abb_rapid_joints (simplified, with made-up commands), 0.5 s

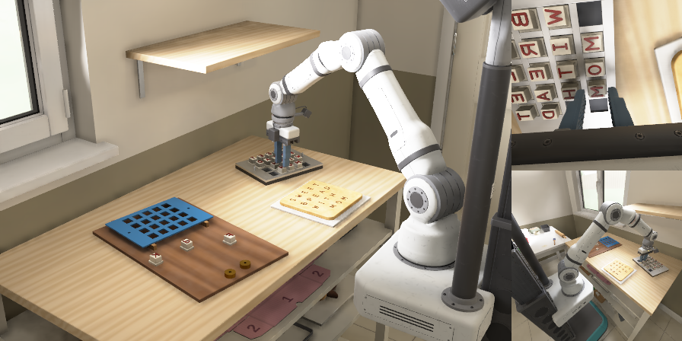R joints 21 38 88 0 54 89, 620 -216 54, 0 0 -100, -94 35 0, 29. Torso joints 405. Base. Camera -370 1370 834, 52 -76 -40, -82 -57 0
MoveAbsJ [21.1,38.3,87.7,0.0,53.7,89.1], v10, fine, tool0;
g_MoveTo 28.8;
Set_torso [404.6];
Set_base [0.0,0.0,0.0];

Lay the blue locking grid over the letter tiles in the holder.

MoveAbsJ [15.0,35.9,89.6,0.0,54.4,84.2], v150, fine, tool0;
g_MoveTo 49.8;
